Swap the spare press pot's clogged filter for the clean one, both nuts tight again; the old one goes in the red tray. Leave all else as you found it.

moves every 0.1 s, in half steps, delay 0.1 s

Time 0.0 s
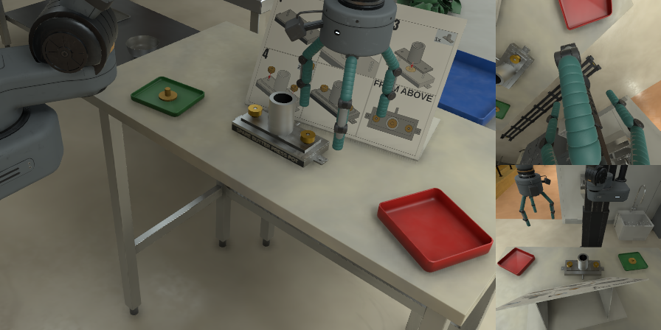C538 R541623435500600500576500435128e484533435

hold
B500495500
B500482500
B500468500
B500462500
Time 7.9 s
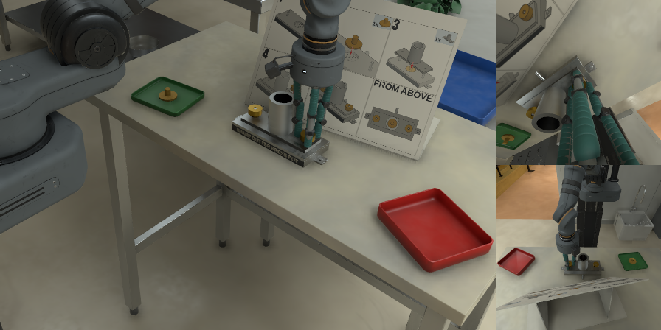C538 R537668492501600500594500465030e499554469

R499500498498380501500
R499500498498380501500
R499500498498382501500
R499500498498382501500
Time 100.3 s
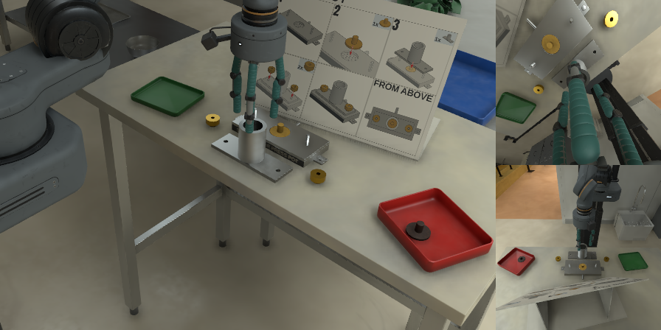C538 R508655485500600500576500435070e477535466

R500568500
R500566500
R500552500
R500530500
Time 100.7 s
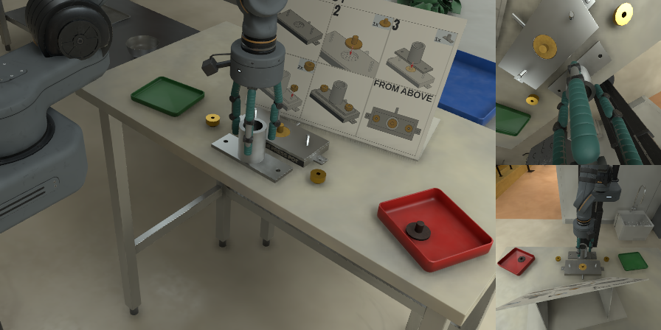C538 R508669485499600500576500435070e484543470

R500512500
hold
R500500500500502500500
hold
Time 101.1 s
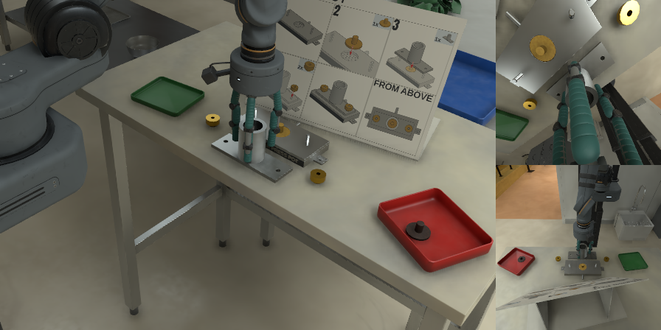C538 R508670485500600500575500434070e485544471

R500500500500500500460
R500500500500500500460
R500500500500500500460
R500500500500500500460
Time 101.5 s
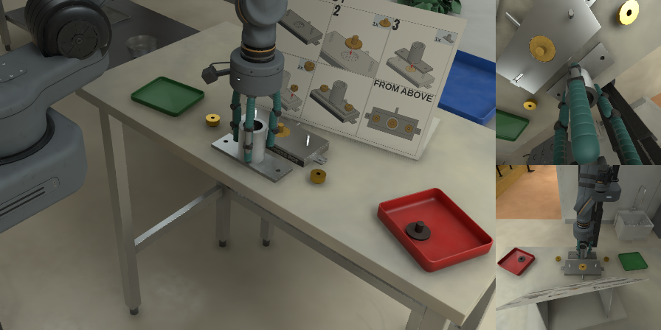C538 R508670485500600500575500434058e485544471

R500500500500500500460
R500500500500500500490
R500500500500500500490
R500500500500500500490
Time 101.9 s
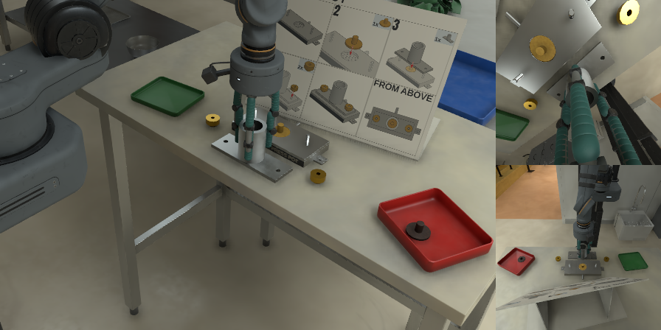C538 R508670485500600500575500434055e485544471

hold
hold
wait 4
R501482502
R504464505
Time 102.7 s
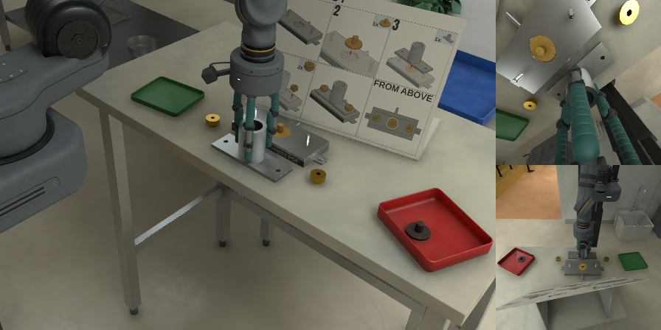C538 R508670485499600500575500434054e484544471

R517440519
R530422532
R545430550
R551452560
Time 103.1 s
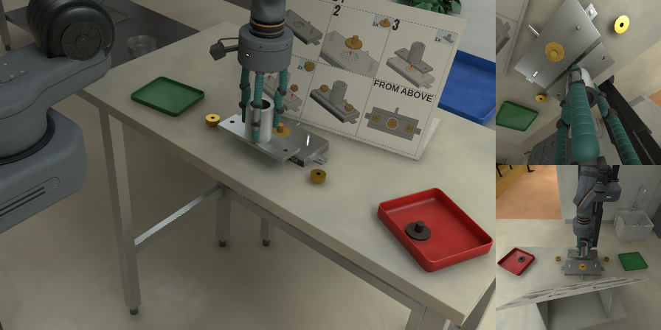C538 R514657492499600499575501434054e481540470

R552472562501500497500
R547482555
R529490534
R514496514
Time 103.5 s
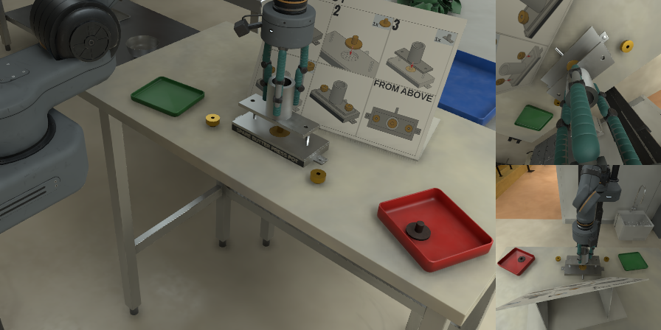C538 R523654503499600499575500434054e485545475

hold
hold
hold
hold
hold
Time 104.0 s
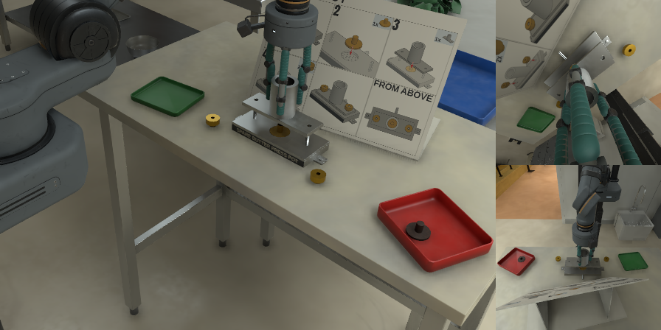C538 R524655504500600500575500434054e485546475

R497492497
hold
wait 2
R499500498
R499510498
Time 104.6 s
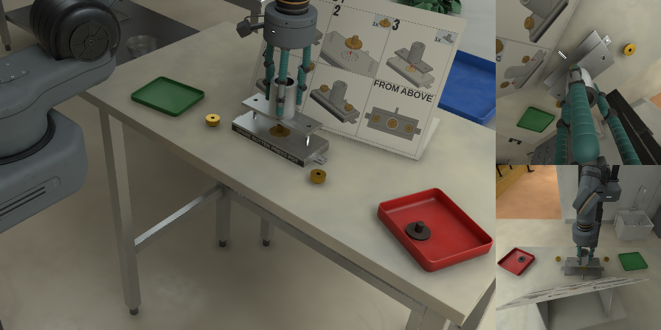C538 R524655504500600500575500434054e485546475

R499514498
R500512500500498500500
R500510500
R497508499
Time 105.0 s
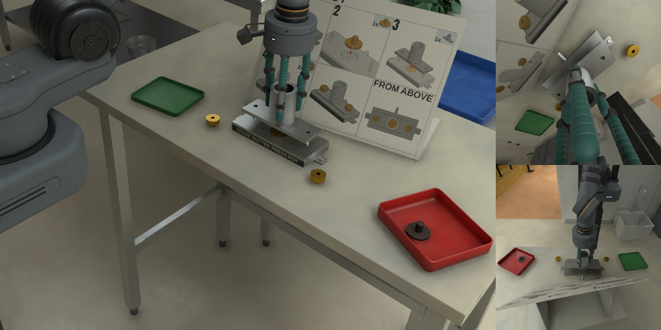C538 R524660504500600500576500435054e487549476

R497508499
R497510499
R499508498
R499506498
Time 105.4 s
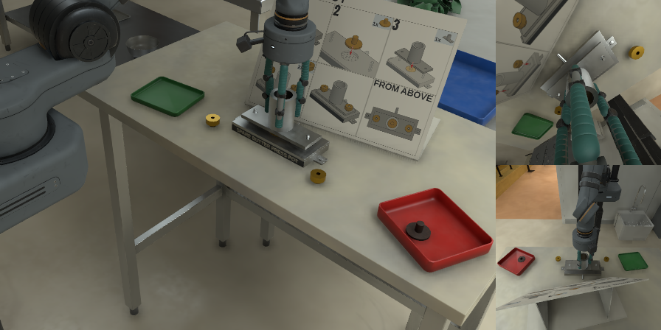C538 R524664504500600500576500435054e488551477

hold
R497494499
hold
hold
R500500500500500500516
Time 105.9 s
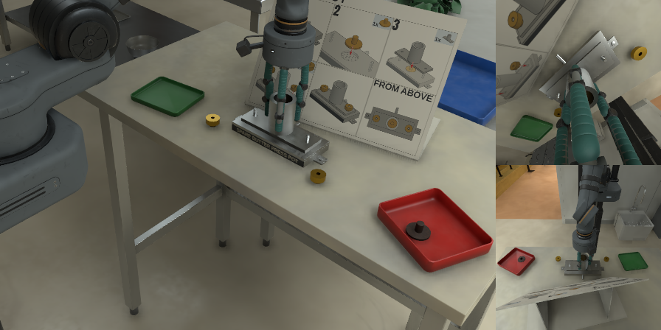C538 R524665503500600500576500435054e488551477

hold
hold
R497502499
hold
